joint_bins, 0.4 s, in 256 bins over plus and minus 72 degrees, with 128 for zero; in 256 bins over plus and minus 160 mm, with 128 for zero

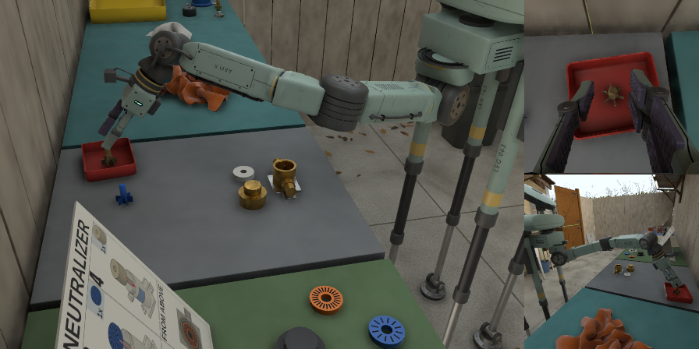R joints -17 103 85 65 101 68 -35, 968 -227 926, 59 -18 -79, -30 -96 0, 40. Torso joints 548. Base. Camera 1134 805 1484, -39 -74 -55, -89 46 2

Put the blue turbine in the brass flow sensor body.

120 133 124 130 123 135 128 85 128 128 128 128
